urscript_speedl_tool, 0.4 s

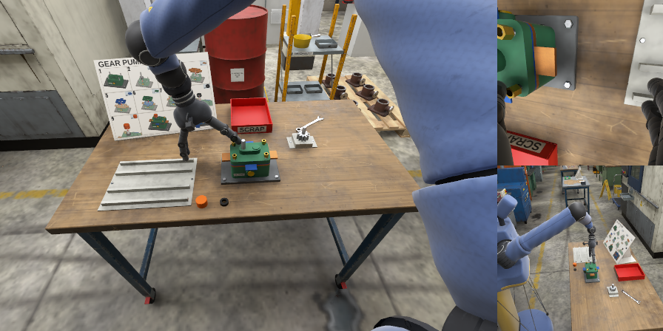R -130 499 589, 26 96 1, -96 27 -6, 152, tips 0 -98 174, 15 90 178, -15 90 178. Base. Head -12 45. Camera 588, 0 71 71, 100 0 0

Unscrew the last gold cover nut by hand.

speedl(in_tool([-0.032, -0.003, -0.049, 0.00, 0.00, 0.00]), a=5)
rq_move(0)
set_thumb([0.000, 0.008, 0.001])
set_index([0.000, 0.000, 0.000])
set_middle([0.000, 0.000, 0.000])
set_base([0.000, 0.000, 0.000])
set_head([0.00, 0.00])
